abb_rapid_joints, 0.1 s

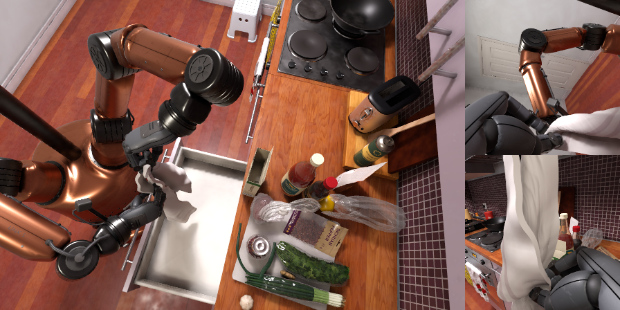R joints -57 35 -32 92 -111 -72 138, 324 206 1196, -71 41 -57, 47 88 4, 0, tips 12 40 102, 17 46 104, 3 44 104, -11 42 102. L joints -11 3 -22 62 41 113 -112, 345 226 1369, 33 -35 -87, 36 90 -23, 0, tips 17 -33 105, 14 -46 106, 5 -38 53, -9 -36 47. Torso joints 95. Camera 549 261 1833, -29 24 -93, 52 85 6
T_ROB_R: MoveAbsJ [-56.5,34.9,-31.6,91.9,-110.9,-72.0,138.3], vmax, fine, tool0;
T_ROB_R: g_MoveTo 0.0;
T_ROB_R: Set_thumb [12.5,39.6,101.7];
T_ROB_R: Set_index [16.9,45.9,104.5];
T_ROB_R: Set_middle [3.4,44.2,103.9];
T_ROB_R: Set_ring [-10.6,41.7,102.3];
T_ROB_L: MoveAbsJ [-10.9,2.8,-22.1,62.3,40.7,113.4,-112.4], vmax, fine, tool0;
T_ROB_L: g_MoveTo 0.0;
T_ROB_L: Set_thumb [17.1,-33.4,105.0];
T_ROB_L: Set_index [13.5,-45.6,106.1];
T_ROB_L: Set_middle [5.2,-38.1,52.7];
T_ROB_L: Set_ring [-8.5,-35.9,46.7];
Set_torso [94.7];

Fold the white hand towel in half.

T_ROB_R: Set_thumb [14.8,47.9,97.9];
T_ROB_R: Set_index [16.6,39.1,101.9];
T_ROB_R: Set_middle [3.5,43.1,103.2];
T_ROB_R: Set_ring [-10.6,41.6,102.3];
T_ROB_L: MoveAbsJ [-10.9,2.9,-22.1,62.3,40.7,113.5,-112.4], vmax, fine, tool0;
T_ROB_L: Set_thumb [14.6,-52.0,97.3];
T_ROB_L: Set_index [17.5,-25.0,97.2];
T_ROB_L: Set_ring [-8.5,-36.0,46.6];
